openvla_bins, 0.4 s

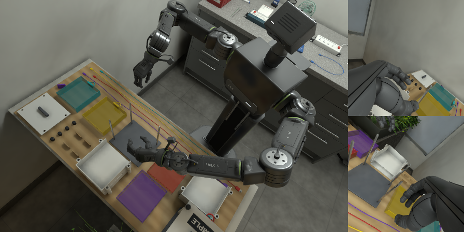R -138 -148 947, -14 50 86, -68 58 -45, 22, tips 13 22 104, 20 56 105, 5 56 105, -8 34 56, -18 33 50. L -142 92 799, -45 -51 73, 89 -32 33, 30, tips 13 -18 105, 20 -61 106, 5 -60 106, -9 -33 56, -18 -33 50. Base. Camera 1010, 14 -50 -85

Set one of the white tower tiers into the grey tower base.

128 128 128 128 128 128 68 128 128 128 128 128 128 128 128 128 128 128 128 128 128 128 128 128 128 128 128 128 255 128 145 126 126 112 126 126 109 127 126 85 160 123 90 157 128 128 128
